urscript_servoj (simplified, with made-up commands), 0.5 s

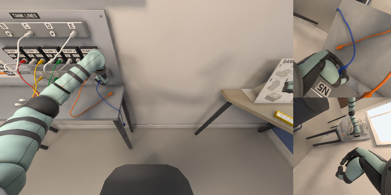R joints -3 76 54 113 150 -114 -23, 345 -440 1149, 45 -12 -88, 26 97 0, 0, tips 15 31 91, 16 48 92, 6 37 63. L joints 66 41 -38 71 88 -121 -31, 616 306 947, 28 74 -62, 0 64 77, 4, tips 14 -27 90, 15 -49 92, 6 -38 53. Torso joints 247. Base. Head 0 43. Camera 138 -1 1368, 64 0 -77, 0 -100 0
right: servoj([-0.0585, 1.3189, 0.9438, 1.9713, 2.6260, -1.9969, -0.4055])
right: rq_move(255)
right: set_thumb([0.015, 0.031, 0.091])
right: set_index([0.016, 0.048, 0.092])
right: set_middle([0.006, 0.037, 0.063])
left: servoj([1.1565, 0.7233, -0.6702, 1.2425, 1.5423, -2.1054, -0.5367])
left: rq_move(243)
left: set_thumb([0.014, -0.027, 0.090])
left: set_index([0.015, -0.049, 0.092])
left: set_middle([0.006, -0.038, 0.053])
set_torso([0.247])
set_base([0.000, 0.000, 0.0000])
set_head([0.0002, 0.7494])

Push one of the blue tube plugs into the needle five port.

right: set_middle([0.005, 0.037, 0.062])
left: rq_move(255)
left: set_thumb([0.015, -0.033, 0.087])
left: set_index([0.016, -0.044, 0.090])
